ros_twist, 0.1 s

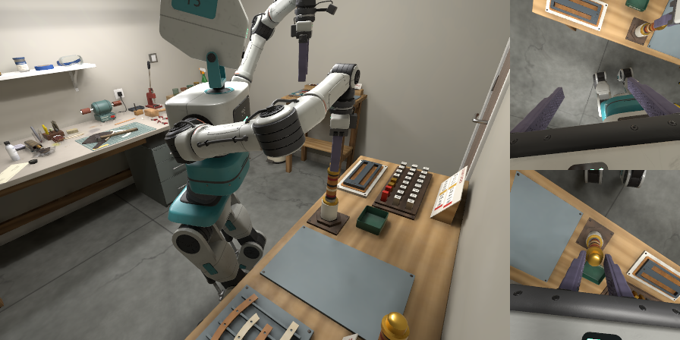R 456 -96 217, 0 0 -100, 6 100 0, 36. L 337 160 439, 0 0 -100, 0 -100 0, 128. Base. Camera 389 -832 604, -22 85 -49, 97 22 -5

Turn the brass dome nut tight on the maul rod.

right_twist: {linear: {x: 0.000, y: 0.000, z: 0.000}, angular: {x: 0.01, y: 0.00, z: 1.02}}
right_gripper: {position: 0.036}
left_twist: {linear: {x: 0.000, y: 0.000, z: 0.000}, angular: {x: 0.00, y: 0.00, z: 0.00}}
left_gripper: {position: 0.128}
cmd_vel: {linear: {x: 0.000, y: 0.000}, angular: {z: 0.00}}
